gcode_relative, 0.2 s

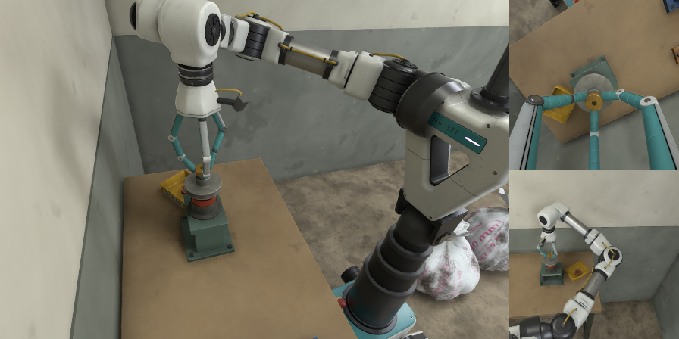R 538 -216 227, 0 0 -100, 91 42 0, 25, tips 0 -19 198, 16 10 199, -16 10 199. Camera 665 283 648, -35 -69 -63, -91 41 6

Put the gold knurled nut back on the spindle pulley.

G91 G1 X0.0 Y0.3 Z-2.4 A0.0 B0.0 C0.0 S10.4
